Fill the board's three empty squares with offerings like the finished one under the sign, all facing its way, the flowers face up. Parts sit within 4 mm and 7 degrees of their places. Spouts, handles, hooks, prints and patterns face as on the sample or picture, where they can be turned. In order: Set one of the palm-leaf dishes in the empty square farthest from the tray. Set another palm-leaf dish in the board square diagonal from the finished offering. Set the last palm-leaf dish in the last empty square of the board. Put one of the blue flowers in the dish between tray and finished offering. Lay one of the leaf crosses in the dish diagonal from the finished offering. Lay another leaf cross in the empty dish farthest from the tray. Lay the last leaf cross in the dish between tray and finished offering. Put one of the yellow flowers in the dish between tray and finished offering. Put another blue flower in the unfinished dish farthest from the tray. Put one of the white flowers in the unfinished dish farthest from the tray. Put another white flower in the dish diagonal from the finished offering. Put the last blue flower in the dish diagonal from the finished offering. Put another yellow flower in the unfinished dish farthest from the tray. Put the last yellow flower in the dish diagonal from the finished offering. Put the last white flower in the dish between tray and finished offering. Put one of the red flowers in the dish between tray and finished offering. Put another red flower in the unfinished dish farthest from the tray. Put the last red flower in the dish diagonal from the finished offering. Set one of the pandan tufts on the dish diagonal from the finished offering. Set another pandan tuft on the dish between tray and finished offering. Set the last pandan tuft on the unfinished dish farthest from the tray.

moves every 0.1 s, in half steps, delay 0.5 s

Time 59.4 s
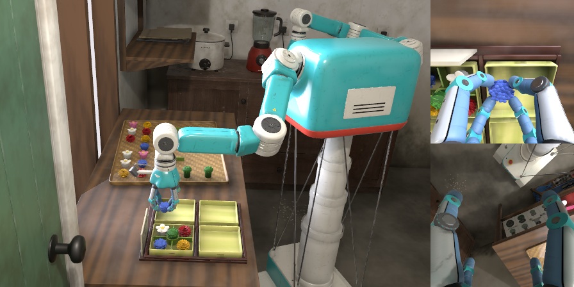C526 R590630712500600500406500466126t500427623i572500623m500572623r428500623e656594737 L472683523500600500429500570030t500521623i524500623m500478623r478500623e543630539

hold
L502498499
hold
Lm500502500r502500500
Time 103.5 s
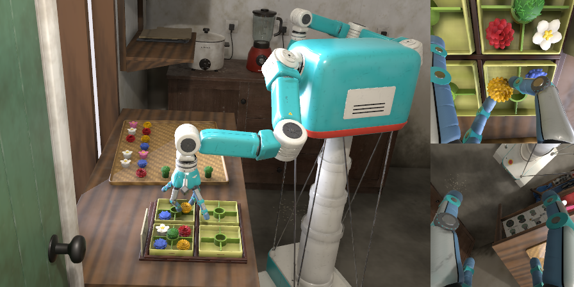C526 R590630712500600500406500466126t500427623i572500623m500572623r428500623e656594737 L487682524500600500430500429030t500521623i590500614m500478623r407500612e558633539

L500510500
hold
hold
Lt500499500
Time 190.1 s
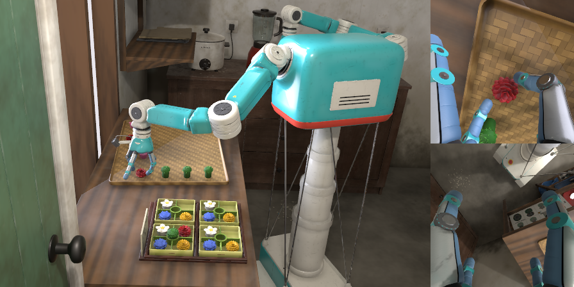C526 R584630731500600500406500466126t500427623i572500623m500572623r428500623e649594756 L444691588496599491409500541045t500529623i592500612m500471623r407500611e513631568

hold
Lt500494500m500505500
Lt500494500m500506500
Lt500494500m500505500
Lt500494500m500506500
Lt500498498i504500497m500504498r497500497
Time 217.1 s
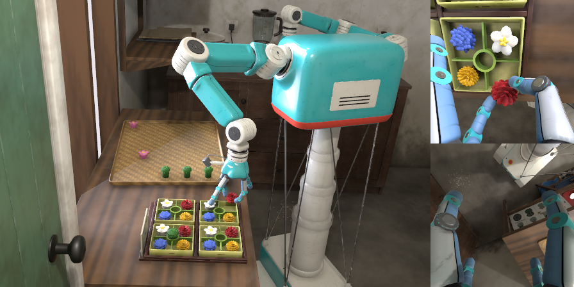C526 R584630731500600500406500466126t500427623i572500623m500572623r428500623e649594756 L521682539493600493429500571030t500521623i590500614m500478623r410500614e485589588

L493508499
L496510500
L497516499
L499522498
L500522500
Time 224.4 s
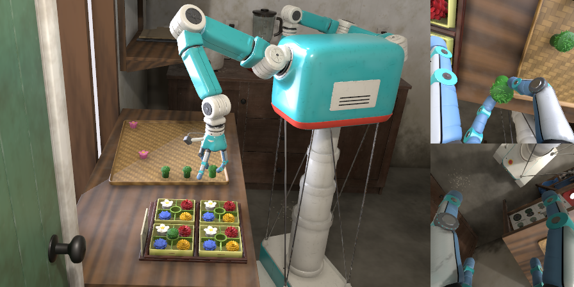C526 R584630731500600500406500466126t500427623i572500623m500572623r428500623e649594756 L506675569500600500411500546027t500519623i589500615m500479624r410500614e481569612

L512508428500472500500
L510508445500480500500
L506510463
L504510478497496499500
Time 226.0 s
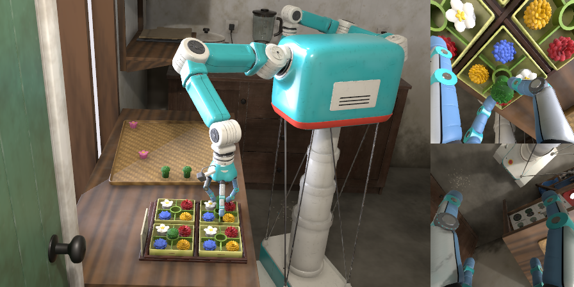C526 R584630731500600500406500466126t500427623i572500623m500572623r428500623e649594756 L513679532500600500400500500027t500519623i589500615m500479624r410500614e485589588

L502500499
hold
hold
L500498500t500499500i502500499m500503499
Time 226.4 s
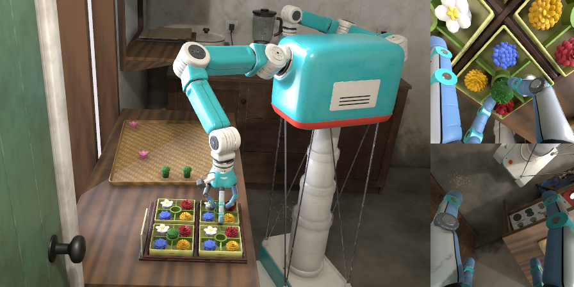C526 R584630731500600500406500466126t500427623i572500623m500572623r428500623e649594756 L513685531500600500400500500027t500519623i589500615m500479624r410500614e486592586

Lt500499500i501500500m500501500
Lt500502500m500498500
Lt500503500m500497500
Lt500504500m500496500
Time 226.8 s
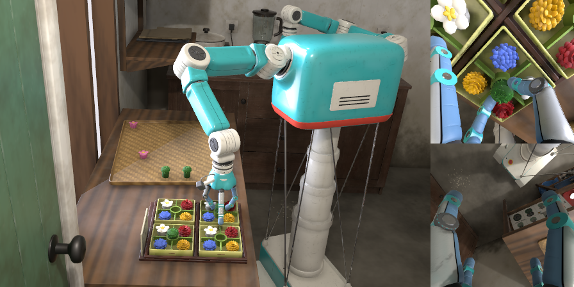C526 R584630731500600500406500466126t500427623i572500623m500572623r428500623e649594756 L512686531500600500400500500027t500519623i589500615m500479624r410500614e486593586

Lt500508500i503500498m500493500r498500499
Lt500508499i505500496m500493499r496500497
Lm500495499r495500496
Li505500496
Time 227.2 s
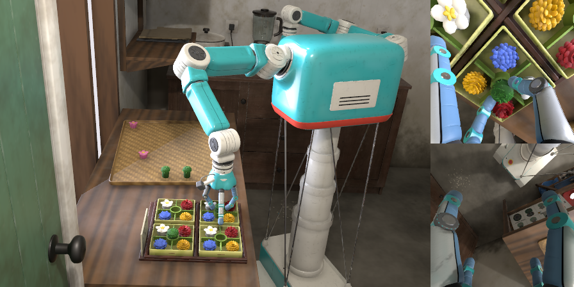C526 R584630731500600500406500466126t500427623i572500623m500572623r428500623e649594756 L512686531500600500400500500029t500520624i589500615m500478624r410500614e486593586

Li504500496m500499500
L500486500r498500498
L500468500i502500498
L493456513500502500500i502500498
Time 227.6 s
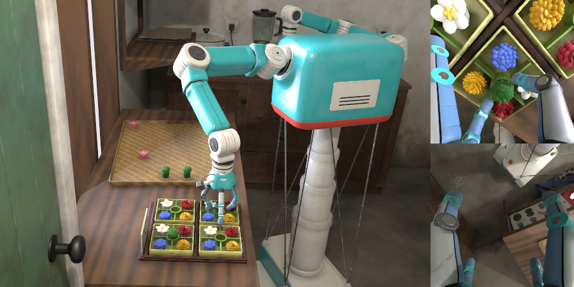C526 R584630731500600500406500466126t500427623i572500623m500572623r428500623e649594756 L512686531500600500400500500044t500528623i591500613m500472624r408500612e486593586

L480454540500506500500i502500498
L469462566500508500500i502500498
L460478587500510500500
L457490595500512500500i504500496
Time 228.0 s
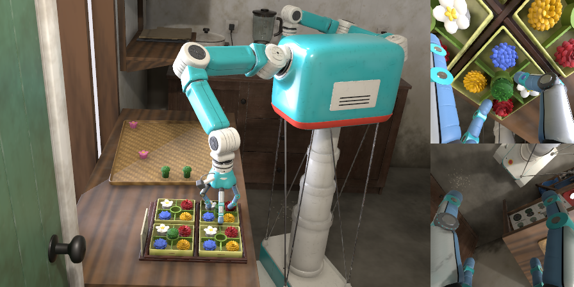C526 R584630731500600500406500466126t500427623i572500623m500572623r428500623e649594756 L512684531500600500400500500047t500530623i593500611m500470623r405500609e486592586

L455494596502512499500
L455496596502512499500
L456498597500514500500
L457498595500512500500
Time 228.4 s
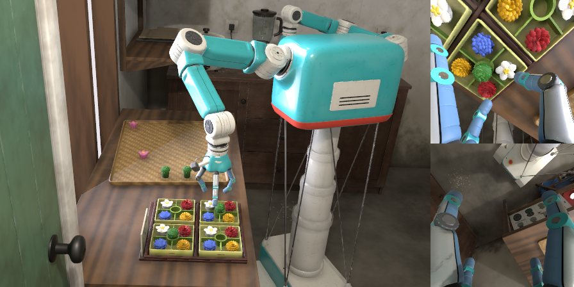C526 R584630731500600500406500466126t500427623i572500623m500572623r428500623e649594756 L507675542500600500400500505047t500530623i592500612m500470623r404500608e482583595

L455496596502512499500
L458496588502512499500
L464498578500510500500
L473498561501508502500
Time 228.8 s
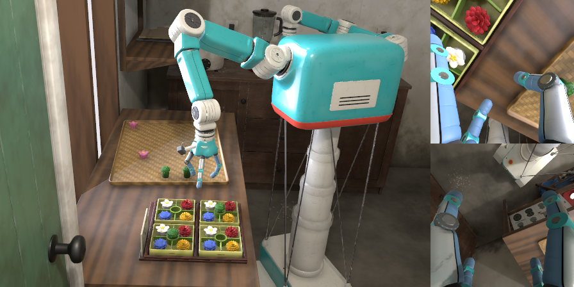C526 R584630731500600500406500466126t500427623i572500623m500572623r428500623e649594756 L497675563500600500401500514047t500530623i592500612m500470623r404500608e480571610

L479498542
L488498524
L496498509
hold
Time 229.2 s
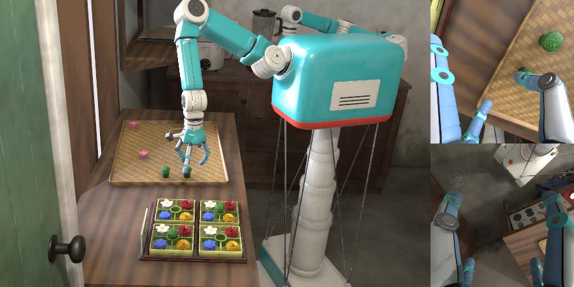C526 R584630731500600500406500466126t500427623i572500623m500572623r428500623e649594756 L488675583500600500403500523047t500530623i592500612m500470623r404500608e483561621

hold
L500520500
L500542500
L500548500
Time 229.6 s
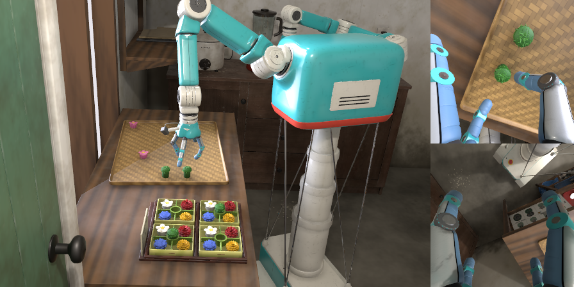C526 R584630731500600500406500466126t500427623i572500623m500572623r428500623e649594756 L484675592499600500403500526047t500530623i592500612m500470623r404500608e485558626

L499544498
L502534499
L502524499
L500512500
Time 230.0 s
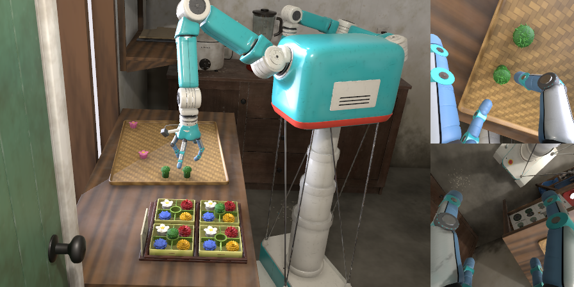C526 R584630731500600500406500466126t500427623i572500623m500572623r428500623e649594756 L484678592499600500403499526047t500530623i592500612m500470623r404500608e484559624

hold
L500498500499500498500
hold
hold
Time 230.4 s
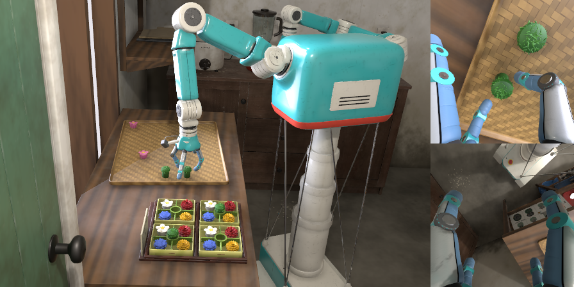C526 R584630731500600500406500466126t500427623i572500623m500572623r428500623e649594756 L484687592499600500403499526047t500530623i592500612m500470623r404500608e481565617

hold
hold
Lt500496500m500505500
hold
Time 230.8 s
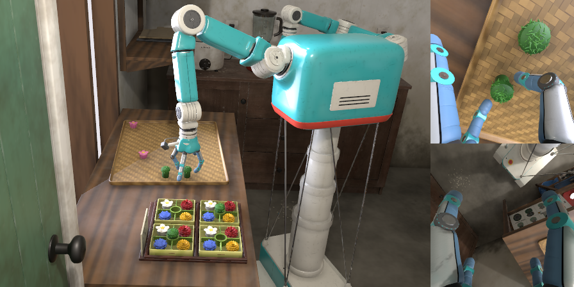C526 R584630731500600500406500466126t500427623i572500623m500572623r428500623e649594756 L484689592500600500403500526047t500530623i592500612m500470623r404500608e481567616

Lt500496500m500505500
Lt500496500m500506500
Lt500496500m500505500
Lt500496500m500506500
Lt500496500m500506500
Lt500496500m500506500
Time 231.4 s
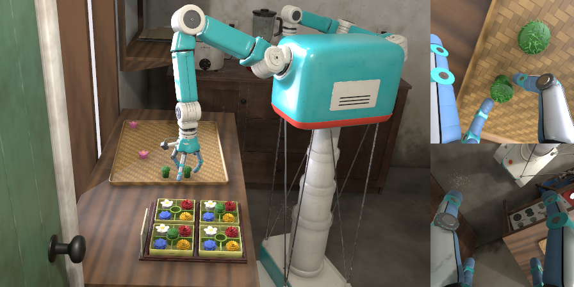C526 R584630731500600500406500466126t500427623i572500623m500572623r428500623e649594756 L484689592500600500403500526040t500527623i592500612m500473623r404500608e481567616

Lt500499500m500502499
Lt500498499i503500497m500504498r502500502
L499488498i502500498r503500503
L499468498t500496499i501500499m500505498r504500503
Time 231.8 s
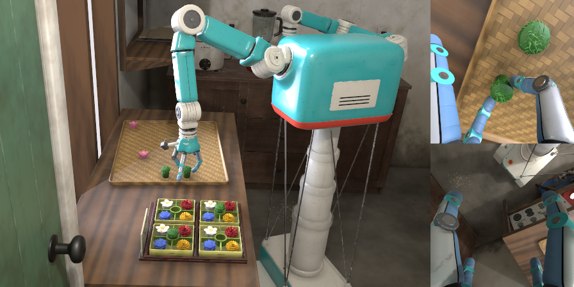C526 R584630731500600500406500466126t500427623i572500623m500572623r428500623e649594756 L484689592500600500403500526030t500522623i592500612m500479623r404500608e481567616

L500452487501500502500r504500504
L499444469501498502500
L496450446500492500500
L494468420500488500500
L494484402502488499500
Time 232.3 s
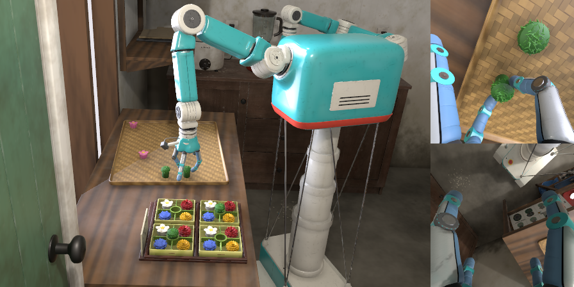C526 R584630731500600500406500466126t500427623i572500623m500572623r428500623e649594756 L484688592500600500403500526028t500522623i592500612m500481623r405500609e481566617

L492494398502488499500i502500498r499500499
L492498398500488500500
L492500398498486501500
L492500398498486501500r501500501
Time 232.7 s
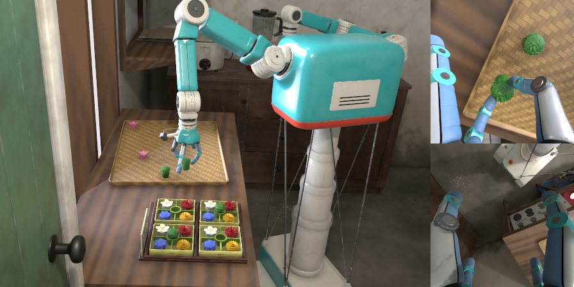C526 R584630731500600500406500466126t500427623i572500623m500572623r428500623e649594756 L483677586500600500403500523027t500521623i591500613m500481623r408500613e483561622

L493500400500488500500
L494502406500488500500
L495506417498490501500r499500499
L495508435498492501500
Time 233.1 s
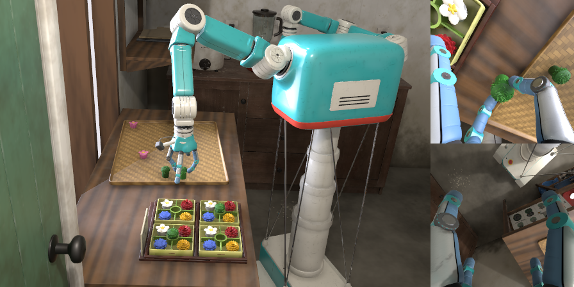C526 R584630731500600500406500466126t500427623i572500623m500572623r428500623e649594756 L482675564500600501401500514027t500521623i589500614m500481623r409500613e480569613

L496510454
L498508474501498502500
hold
L501500497498500501500
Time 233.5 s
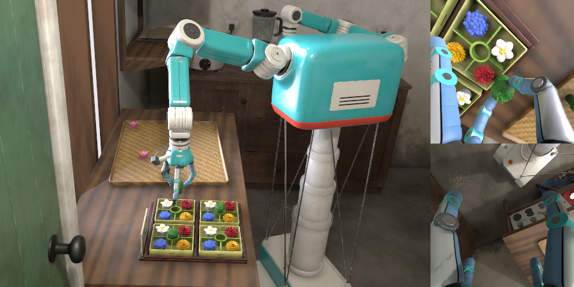C526 R584630731500600500406500466126t500427623i572500623m500572623r428500623e649594756 L480675542501600500400501504027t500521623i589500615m500481623r409500613e481580601

hold
hold
L499506498
L501516497
